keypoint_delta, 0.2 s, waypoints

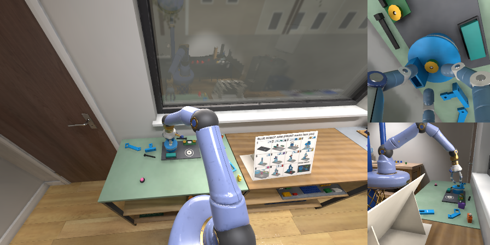R -100 707 602, -4 97 25, -79 12 -60, 41, tips 0 -27 147, 25 15 147, -25 14 147. Base. Camera 1623, 0 66 75, 100 0 0

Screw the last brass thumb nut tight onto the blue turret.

R500500500494502494505500502t500503499i497498500m504498499 B500500500
